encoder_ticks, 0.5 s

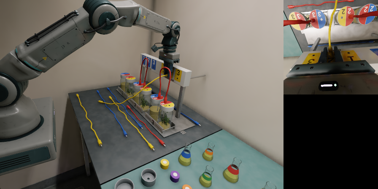R joints 8 51 26 55 -21 73 10, 736 40 241, 8 0 -100, -5 100 0, 21. Torso joints 596. Base. Camera 231 -598 495, 44 79 -43, 89 -46 6
2142,2623,2343,2677,1808,2883,2167,21,596,0,0,2048

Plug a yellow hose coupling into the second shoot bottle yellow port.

2153,2589,2349,2694,1828,2905,2178,21,596,0,0,2048
